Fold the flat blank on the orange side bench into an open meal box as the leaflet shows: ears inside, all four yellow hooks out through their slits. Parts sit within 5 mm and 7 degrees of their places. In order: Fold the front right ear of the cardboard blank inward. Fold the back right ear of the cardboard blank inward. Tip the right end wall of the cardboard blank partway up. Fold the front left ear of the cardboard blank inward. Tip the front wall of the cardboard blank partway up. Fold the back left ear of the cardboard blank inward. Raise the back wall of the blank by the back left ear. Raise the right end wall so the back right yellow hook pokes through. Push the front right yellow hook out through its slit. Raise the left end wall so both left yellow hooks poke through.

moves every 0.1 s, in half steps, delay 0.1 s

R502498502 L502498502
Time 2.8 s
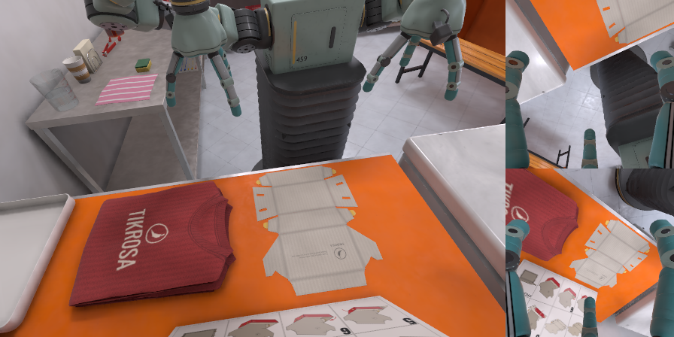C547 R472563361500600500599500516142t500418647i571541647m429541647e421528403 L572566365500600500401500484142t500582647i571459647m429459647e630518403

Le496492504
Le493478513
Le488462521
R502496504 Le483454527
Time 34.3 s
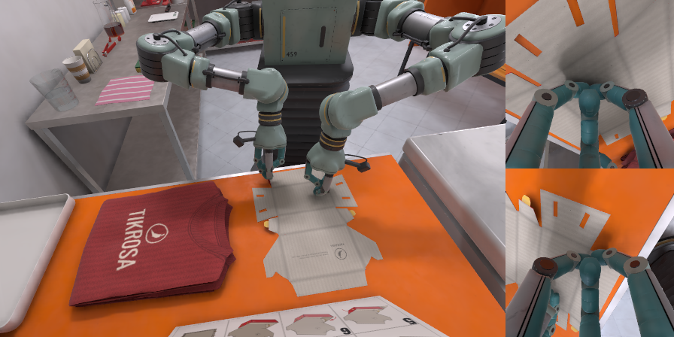C547 R501631362496591459512541590006t500496641i509506645m517491608e437559401 L531637351484597484511486402006t500506642i507496645m517510608e605556373

R516502505i500499501
R514504505
R512504503i499499501
R512508503 Li511495506
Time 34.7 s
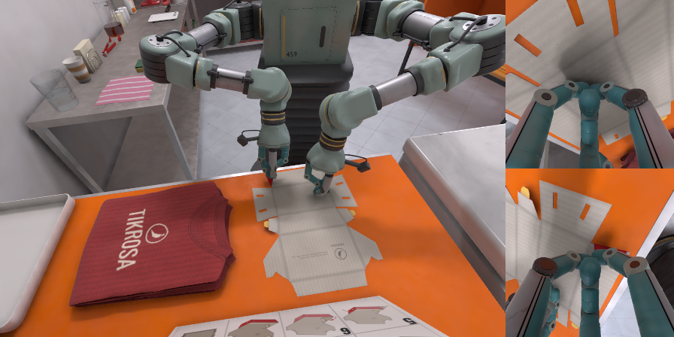C547 R504632363496591459512541590007t500496641i509505646m517491608e439559399 L531637351484597484511486402006t500506642i507496645m517510608e605556373

R510510503
R508512503
R504510502
R502510502i499500499
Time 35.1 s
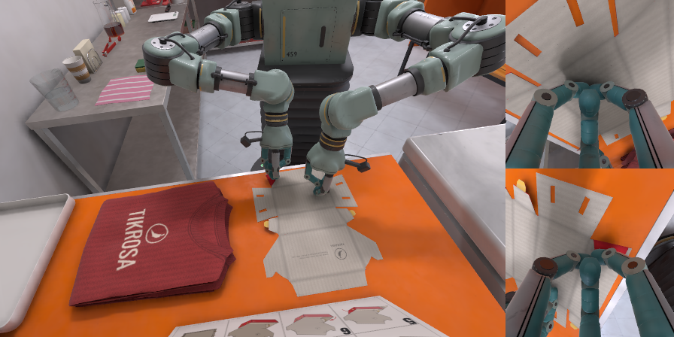C547 R505633363496591459512541590006t500496641i509505647m517491608e440560398 L531637351484597484511486402006t500506642i507496645m517510608e605556373

Li510496506
hold
R502494500
R504486500
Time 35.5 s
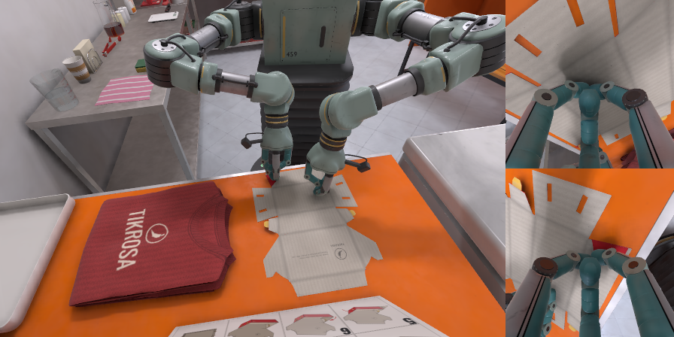C547 R505634363496591459512541590006t500496641i509505647m517491608e441561398 L531637351484597484511486402006t500506642i507496645m517510608e605556373

R504478498500500502500
R504474498502500502500i499500500
R501466494504498504500
R495462489506500505500
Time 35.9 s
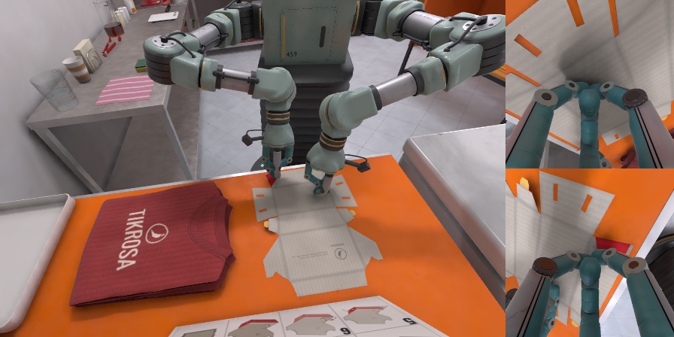C547 R506631363496591459512541590007t500496641i509505647m517491608e442559398 L531637351484597484511486402006t500506642i507496645m517510608e605556373

R492466479506506505500
R491480469504516502500
R487490445500522500500 Li511496506
R481496422500528500500
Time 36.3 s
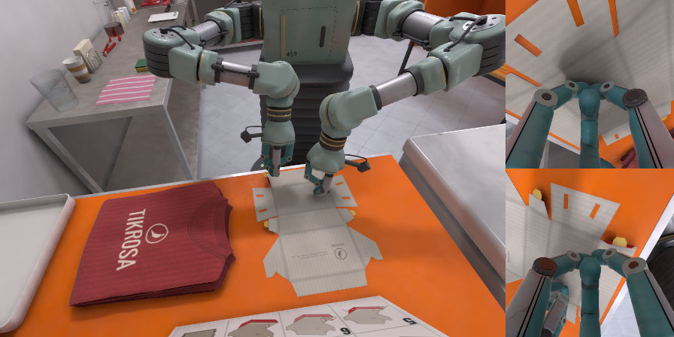C547 R505626359492592462515539591007t500496641i509506647m517491608e443555398 L531637351484597484511486402006t500506642i507496645m517510608e605556373

R475498403498528500500
R473502397498526500500
R474506395498524500500 Li511495506
R476510395498522500500
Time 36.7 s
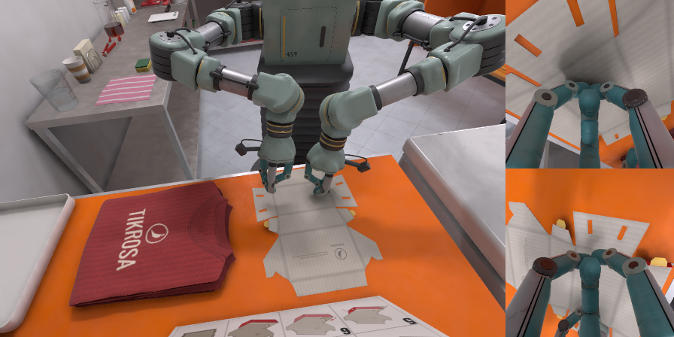C547 R501627344486592463529539587007t500496641i509506647m517491608e447556396 L531637351484597484511486402006t500506642i507496645m517510608e605556373

R475514399498524500500
R477518405496526500500
R483522428496526500500
R488524453496522500500 Li511496506
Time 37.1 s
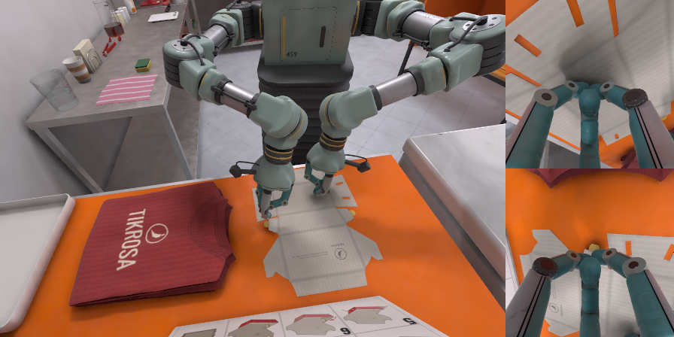C547 R497629327481592465541539582007t500496641i509506647m517491608e454560392 L531637351484597484511486402006t500506642i507496645m517510608e605556373

R494518477496514500500
hold
hold
hold
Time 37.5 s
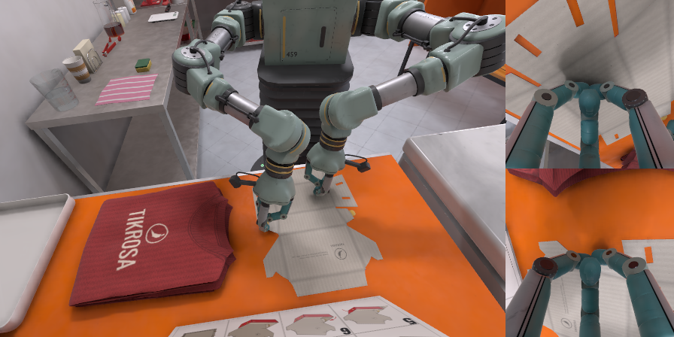C547 R496632323479591465548541578007t500496641i509506647m517491608e458564391 L531637351484597484511486402006t500506642i507496645m517510608e605556373

R498506502
R500514500
R500520500 Li512496506
R500520500
R500516502
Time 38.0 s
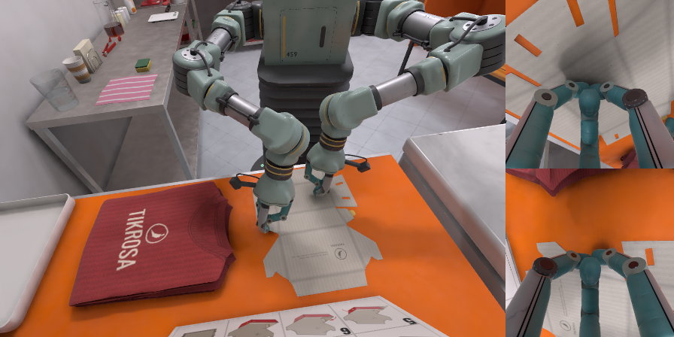C547 R496634323479591465548541578007t500496641i509506647m517491608e458565391 L531637351484597484511486402006t500506642i507496645m517510608e605556373

R502512502
R504508500
R506504501 Li511496506
R508500501
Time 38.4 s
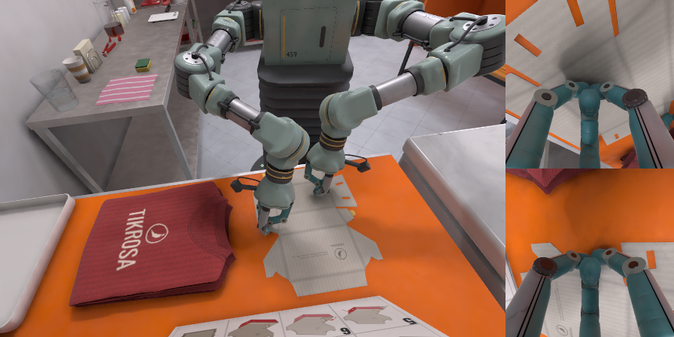C547 R496637322479591465548541578007t500496641i509505647m517491608e459567390 L531637351484597484511486402006t500506642i507496645m517510608e605556373

R510500501
R510500501i497501499
R510498501i495502499
R508494503i493504498
